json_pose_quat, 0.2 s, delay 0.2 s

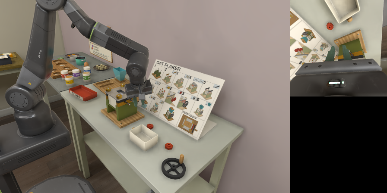R 452 -300 1004, 26 27 -93, -89 44 -13, 25. Base. Camera -20 -872 1431, 59 66 -47, 76 -66 2
{"arm": {"position": [0.452, -0.300, 1.004], "rotation": [0.186, -0.530, 0.827, 0.041], "gripper": 0.025}, "base": [0.000, 0.000, 0.000]}

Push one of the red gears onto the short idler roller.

{"arm": {"position": [0.480, -0.344, 0.930], "rotation": [0.236, -0.377, 0.891, 0.092]}}
